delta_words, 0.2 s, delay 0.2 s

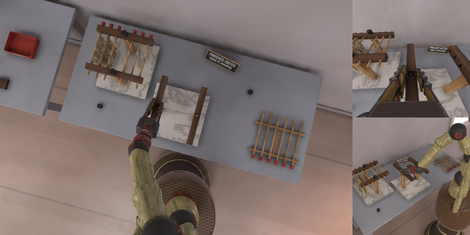R -89 1144 145, 21 62 75, 96 -1 -26, 29. Base. Camera 1412, 0 100 7, 100 0 0

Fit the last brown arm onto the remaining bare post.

R down 20 tipaway 0 close 11 B500500500
